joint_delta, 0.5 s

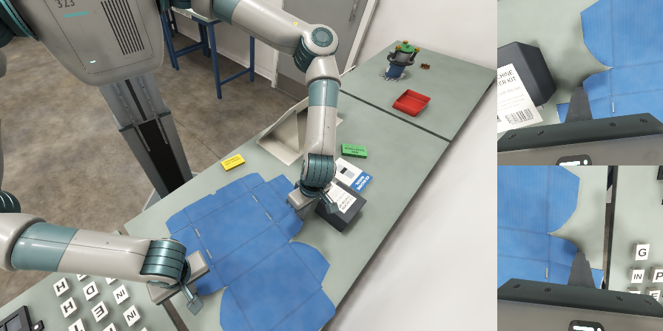R joints 63 19 -86 71 -113 77 -127, 666 -111 26, 0 -1 -100, 0 -100 1, 0. L joints 72 36 -102 74 -100 64 -138, 664 291 26, 0 1 -100, 0 -100 -1, 0. Torso joints 907. Base. Camera 856 -40 723, -53 34 -78, 55 84 -1

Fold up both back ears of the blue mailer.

R528451517512515531545500 L533469517550510536567500 B500500500
